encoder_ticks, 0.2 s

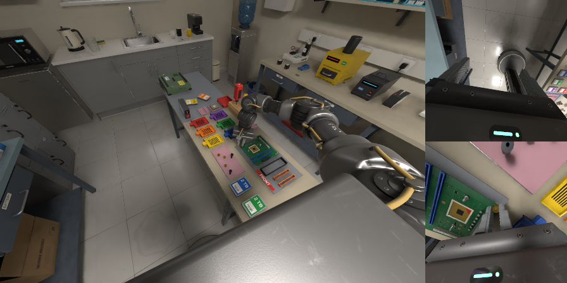R joints 67 42 -82 69 -76 -13 152, 556 -396 39, 0 0 -100, 61 79 0, 15. L joints -30 139 34 103 -72 38 136, 477 416 438, 0 0 -100, 0 -100 0, 110. Torso joints 873. Base. Camera 121 -30 704, 59 -25 -77, -39 -92 0
2810,2524,1114,2833,1178,1900,3775,15,1708,3630,2435,3217,1223,2483,3595,110,873,0,0,2048

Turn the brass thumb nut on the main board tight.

2808,2523,1117,2833,1176,1898,3791,9,1708,3629,2435,3217,1224,2482,3595,110,873,0,0,2048
